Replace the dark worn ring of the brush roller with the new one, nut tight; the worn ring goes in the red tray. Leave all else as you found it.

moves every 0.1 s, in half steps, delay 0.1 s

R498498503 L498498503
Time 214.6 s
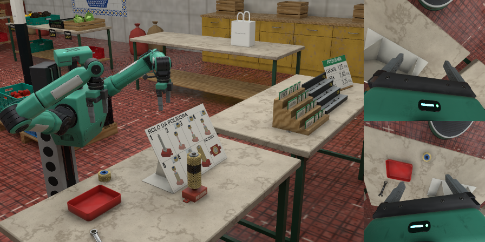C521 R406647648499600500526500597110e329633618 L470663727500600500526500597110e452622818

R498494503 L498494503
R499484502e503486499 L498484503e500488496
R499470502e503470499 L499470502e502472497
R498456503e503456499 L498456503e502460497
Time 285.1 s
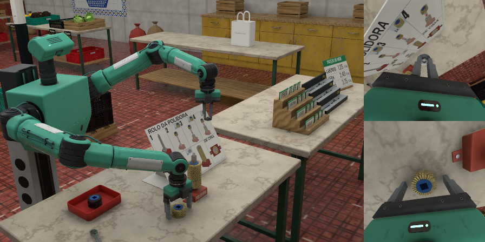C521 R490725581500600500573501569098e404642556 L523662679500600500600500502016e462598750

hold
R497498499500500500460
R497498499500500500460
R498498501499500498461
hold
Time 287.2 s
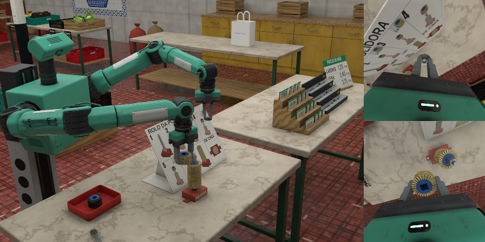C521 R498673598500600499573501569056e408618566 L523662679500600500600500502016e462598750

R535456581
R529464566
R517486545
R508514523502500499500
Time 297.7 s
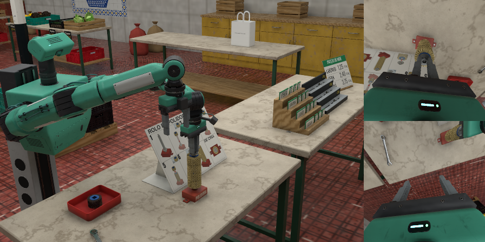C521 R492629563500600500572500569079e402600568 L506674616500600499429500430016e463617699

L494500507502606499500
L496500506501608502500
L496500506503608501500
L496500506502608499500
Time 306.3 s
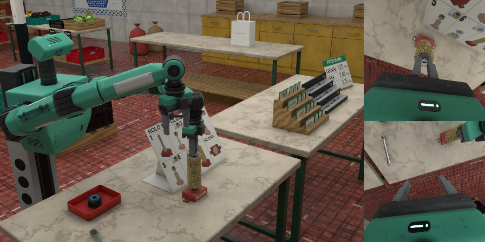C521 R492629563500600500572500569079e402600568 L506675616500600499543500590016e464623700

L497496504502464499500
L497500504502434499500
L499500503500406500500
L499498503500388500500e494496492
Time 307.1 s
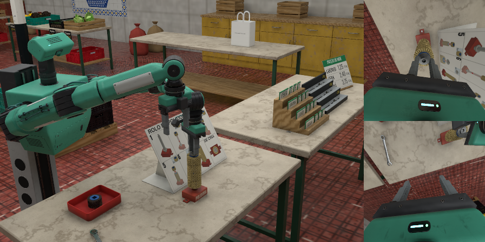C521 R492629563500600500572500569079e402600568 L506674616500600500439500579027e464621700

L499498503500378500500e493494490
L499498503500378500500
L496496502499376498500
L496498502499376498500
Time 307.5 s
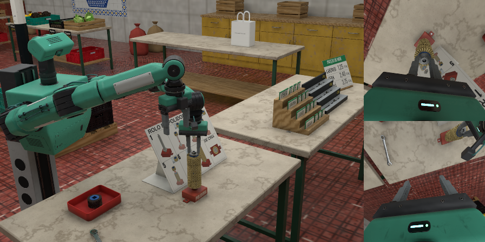C521 R492629563500600500572500569079e402600568 L506674616500600500400500503027e463619699

L499498503499376498500
L499498503500376500500
L496498502500378500500
L496498502499378498500e493490490
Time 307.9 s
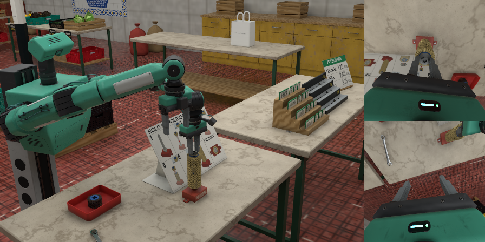C521 R492629563500600500572500569079e402600568 L506674616500600500436500423027e463617699

L497498504499376498500
L499498503500376500500
L499498503500376500500
L498498501500376500500
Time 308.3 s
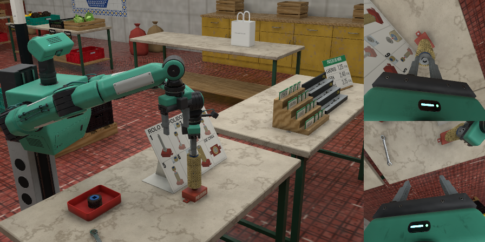C521 R492629564500600500572500569079e402600568 L506675616500600500520500402027e462614699

L497498504499376498500
L497498504499378498500
L498496505500378500500e491490486
L499496503500384500500
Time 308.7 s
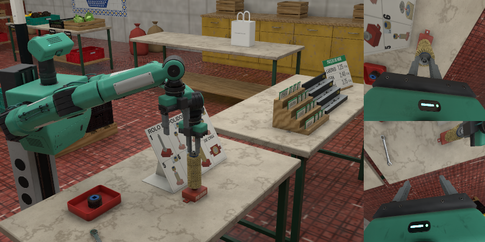C521 R492629563500600500572500569079e402600568 L506675616500600500589500454027e461612698

L498498501500426500500
L496500502500472500500
hold
hold
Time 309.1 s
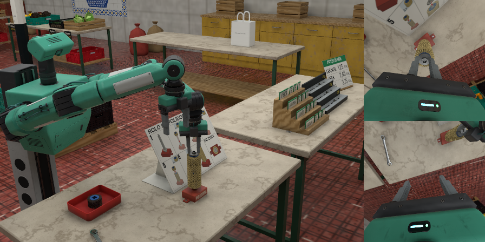C521 R492629563500600500572500569079e402600568 L506675616500600500600500508027e459610697

hold
hold
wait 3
L499500503500502500473
L496500502500508500500
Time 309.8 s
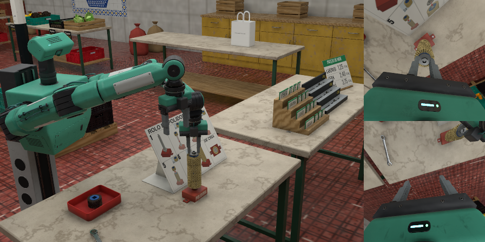C521 R492629563500600500572500569079e402600568 L506675616500600500600500507025e459610697

L496498502500528500500
L496500502498550501500
L496500502498580501500
L496500502500602500500
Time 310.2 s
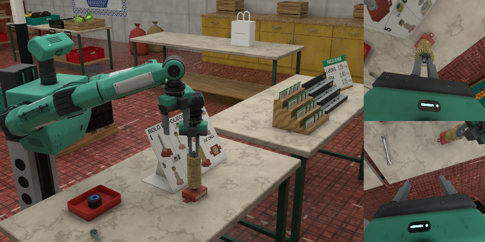C521 R492629563500600500572500569079e402600568 L506675616500600500598500482016e460610698

L496500502500612500500
L496500502500614500500
L495500503500616500500
L495500503500616500500
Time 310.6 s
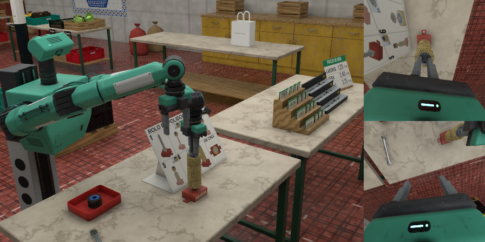C521 R492629564500600500572500569079e402600568 L506675616500600500555500416016e461613698

L495500503501616502500
L495500503501616502500
L495500504501616502500
L495500504500616500500
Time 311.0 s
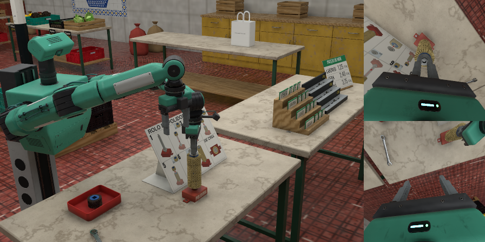C521 R492629563500600500572500569079e402600568 L506675616500600500474500403016e462616699

L494500505500614500500
L495500504501614502500e498512490
L495500504503616501500
L495500504503616501500
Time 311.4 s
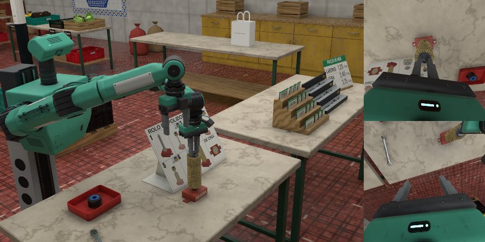C521 R492629563500600500572500569079e402600568 L506675616500600499411500454016e463618700

L496500506501616502500
L496498506501616502500
L496498506501614502500
L496498506501614502500
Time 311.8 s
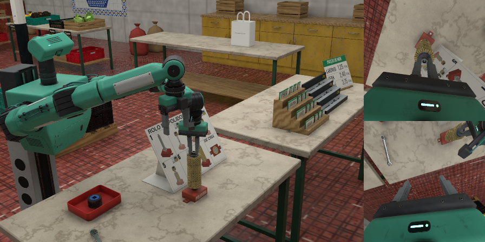C521 R492629563500600500572500569079e402600568 L506675616500600500406500535016e463620700

L496498506501614502500
L496498506501616502500
L498498505501616502500
L498498505501614502500
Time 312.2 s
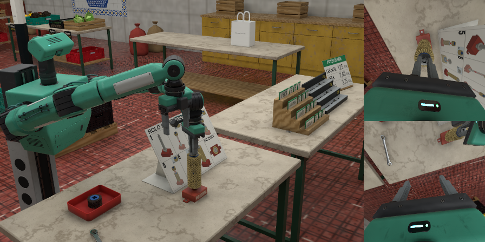C521 R492629563500600500572500569079e402600568 L506675616500600499463501593016e464621700

L498498505501614502500
L498498505502608499500
L497498504502568499500
L497498504500526500500
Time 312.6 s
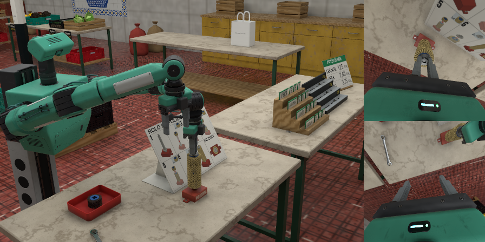C521 R492629563500600500572500569079e402600568 L506675616500600499539501592016e464623700

hold
hold
L497498504500498500511
L497498504500490500500
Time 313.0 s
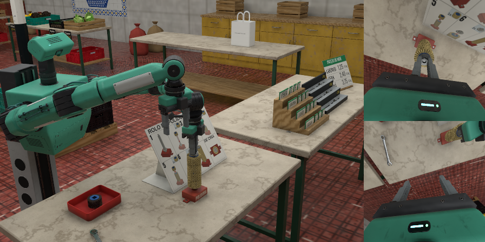C521 R492629563500600500572500569079e402600568 L506675616500600499543501590016e464624700

L497498504500464500500
L499498503500434500500e495496489
L498498501500406500500
L498498501500388500500
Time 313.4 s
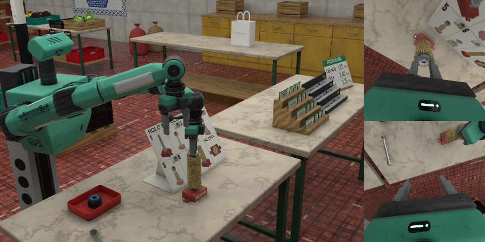C521 R492629564500600500572500569079e402600568 L506675617500600500511500599027e464623700

L497498504500378500500
L500498504500376500500
L499498503500376500500
L496498502499376498500
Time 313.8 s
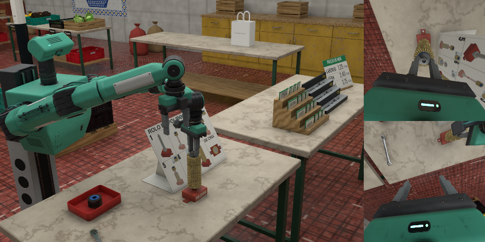C521 R492629563500600500572500569079e402600568 L506675617499600500431500572027e464621700

L496498502501378497500e493490490
L497498504500378500500
L498496501500376500500
L499498503500376500500
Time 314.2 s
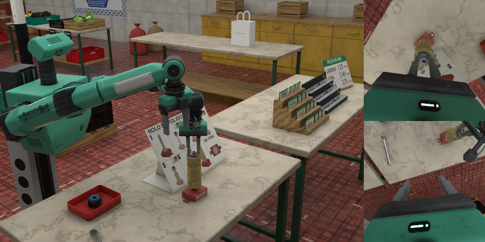C521 R492629563500600500572500569079e402600568 L506675616500600500400500491027e463619700

L499498503499376498500
L497498504499376498500
L497498504500378500500
L496498502500378500500
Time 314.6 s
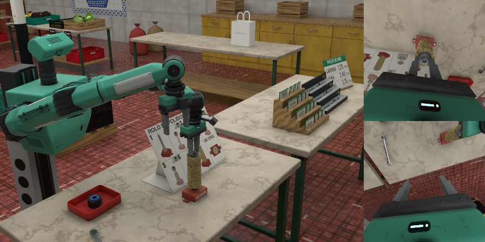C521 R492629563500600500572500569079e402600568 L506675616500600500445500416027e463617700

L498498501499376498500e493490485
L498498501499376498500
L497498504500376500500
L497498504500378500500
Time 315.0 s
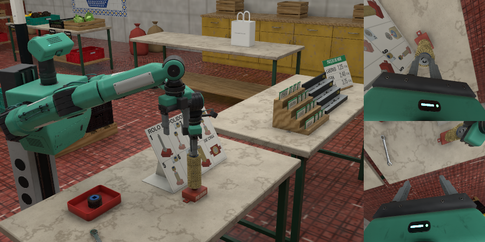C521 R492629563500600500572500569079e402600568 L506675616500600500520500402027e462615699

L499498503500378500500
L497498504500376500500
L497498504500376500500
L497496504500386500500
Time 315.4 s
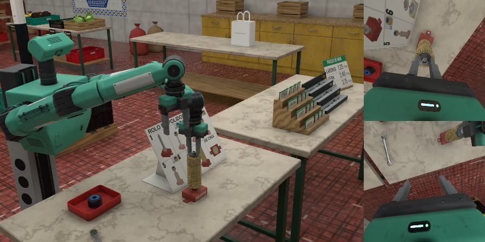C521 R492629563500600500572500569079e402600568 L506675616500600500594500465027e461612698

L499496503500426500500
hold
hold
L497500504499500498500
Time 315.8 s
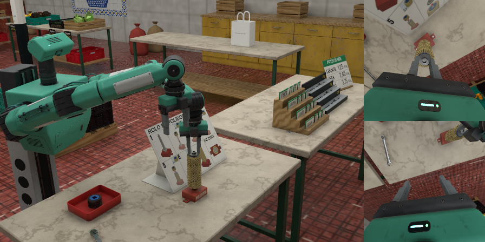C521 R492629563500600500572500569079e402600568 L506675616499600500600501508027e460611697

hold
L497498504500500500500
hold
hold
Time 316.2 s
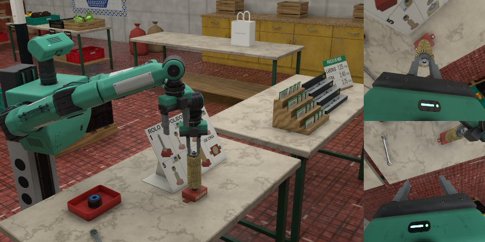C521 R492629564500600500572500569079e402600568 L506675617500600500600500508027e460611698

L498498501500504500473
L498498501500510500500
L496498502500526500500
L497498504500550500500
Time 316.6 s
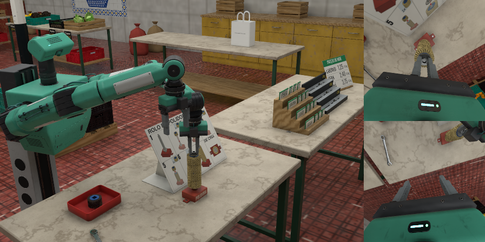C521 R492629564500600500572500569079e402600568 L506675616500600500600500505016e460611697

L497498504500580500500e502512495
L497498504500602500500
L496498502500612500500
L496498502500614500500
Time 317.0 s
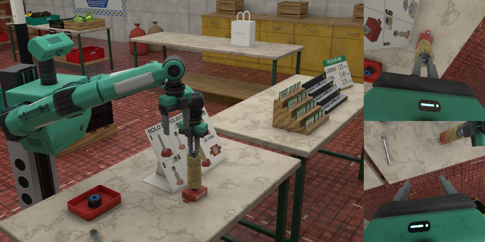C521 R492629563500600500572500569079e402600568 L506675616500600500583500445016e461612698

L495498503501614502500
L495498504501614502500
L495498504501614502500
L495498504501616502500
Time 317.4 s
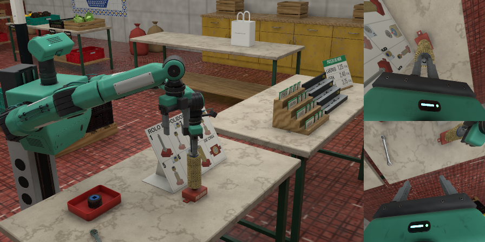C521 R492629563500600500572500569079e402600568 L506675616500600500516500401016e462615699

L495498504501616502500
L495498504501614502500
L495498504501614502500
L495498504501616502500e498512490
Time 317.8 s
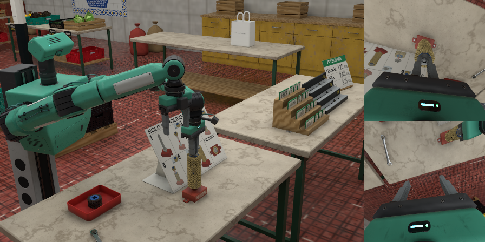C521 R492629563500600500572500569079e402600568 L506675616500600499438500422016e463617700

L495498504503616501500
L495498504503614501500
L495498504501614502500
L496498506500616500500
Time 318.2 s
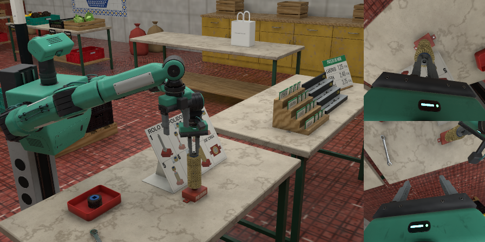C521 R492629563500600500572500569079e402600568 L506675616500600500400500494016e463619699

L496498506501616502500
L496498506501614502500
L496498506501614502500
L496498506501614502500
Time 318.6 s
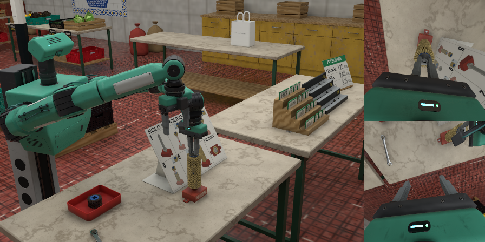C521 R492629563500600500572500569079e402600568 L506675616500600500428501570016e464621700

L498498505501614502500
L498498505501616502500
L497498504501616502500
L497498504500608500500
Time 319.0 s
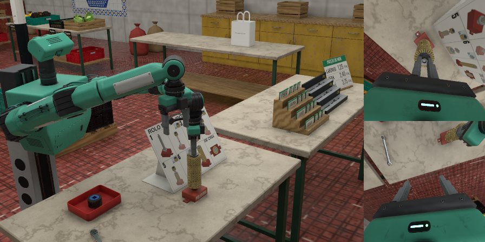C521 R492629563500600500572500569079e402600568 L506675616500600499504501600016e464623700

L497498504500568500500
L497498504500526500500
hold
hold
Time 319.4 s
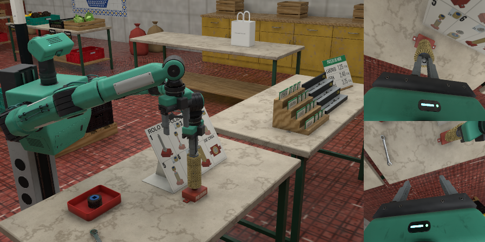C521 R492629563500600500572500569079e402600568 L506675616500600499543501590016e464624700

L497498504500498500511
L497498504500490500500
L497498504500464500500e496494491
L499498503500434500500
